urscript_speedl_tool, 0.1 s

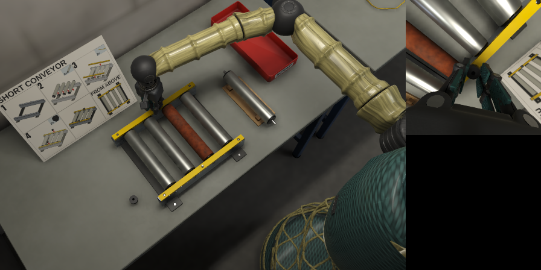R -188 1261 688, 0 100 -1, -90 0 45, 25. Base. Camera 1371, -1 91 41, 100 1 0

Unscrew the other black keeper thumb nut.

speedl(in_tool([0.000, 0.000, 0.000, -0.01, 0.03, -1.95]), a=5)
rq_move(255)
set_base([0.000, 0.000, 0.00])
